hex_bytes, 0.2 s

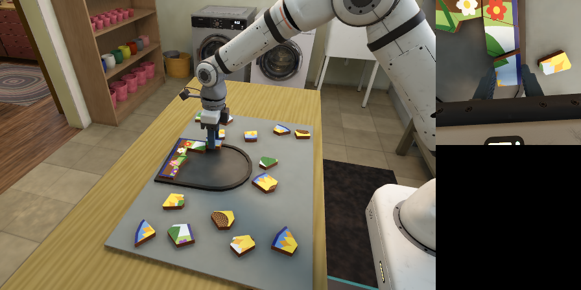R -16 486 675, 0 100 0, 23 0 97, 39. Camera 539, 0 60 80, 100 1 0

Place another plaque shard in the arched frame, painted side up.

7FC800831800800800B0E
